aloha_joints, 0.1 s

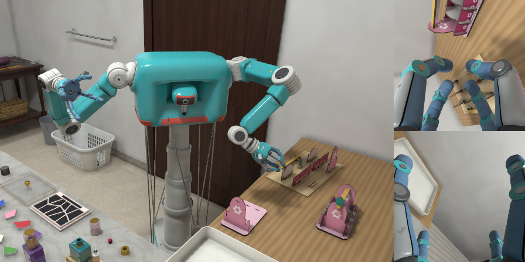R joints -3 44 52 132 -80 67 -126, 359 -413 482, 83 56 -7, 55 -76 35, 126, tips 0 -73 123, 72 0 123, 0 72 123, -72 0 123. L joints 93 37 -116 104 -114 101 24, 463 307 200, 29 78 -55, 52 -62 -60, 26, tips 0 19 123, 20 0 123, 0 -20 123, -20 0 123. Torso joints 546. Base. Camera 1455 -329 853, -87 25 -42, 26 97 4
[1.629, 0.639, -2.019, 1.807, -1.988, 1.755, 0.415, 0.21, 0.000, 0.019, 0.123, 0.020, 0.000, 0.123, 0.000, -0.020, 0.123, -0.020, 0.000, 0.123, -0.053, 0.773, 0.899, 2.301, -1.388, 1.174, -2.205, 1.00, 0.000, -0.073, 0.123, 0.072, 0.000, 0.123, 0.000, 0.072, 0.123, -0.072, 0.000, 0.123, 0.546, 0.000, 0.000, 0.000]

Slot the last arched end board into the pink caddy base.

[1.601, 0.754, -2.042, 1.856, -1.973, 1.757, 0.479, 0.20, 0.000, 0.019, 0.123, 0.020, 0.000, 0.123, 0.000, -0.020, 0.123, -0.020, 0.000, 0.123, -0.054, 0.773, 0.900, 2.301, -1.388, 1.174, -2.204, 1.00, 0.000, -0.073, 0.123, 0.072, 0.000, 0.123, 0.000, 0.072, 0.123, -0.072, 0.000, 0.123, 0.546, 0.000, 0.000, 0.000]
